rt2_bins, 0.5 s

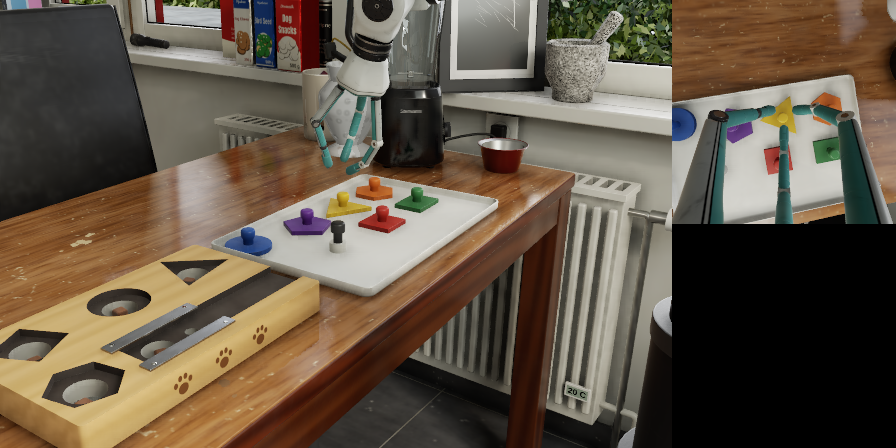R 664 -384 91, 34 -9 -94, -58 -81 -13, 30, tips 0 -21 200, 19 11 200, -18 10 199. Base. Camera -46 581 430, 56 -75 -35, -80 -60 0

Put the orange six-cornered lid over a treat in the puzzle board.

0 128 66 109 136 124 79 211 128 128 128 128 128 128 128 128 128 128 128 128
